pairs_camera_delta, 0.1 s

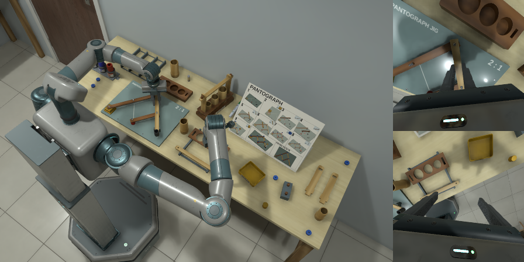R 72 114 1522, 0 55 83, 37 78 -51, 128. L -225 -159 1891, 0 55 83, 100 -5 3, 21. Base. Camera 1534, 0 -55 -83

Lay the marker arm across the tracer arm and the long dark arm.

R: position x=+0 y=+0 z=+0 | L: position x=+0 y=+0 z=+1 grip=+15 | base forward=+0 left=+0 turn_left=+0.0
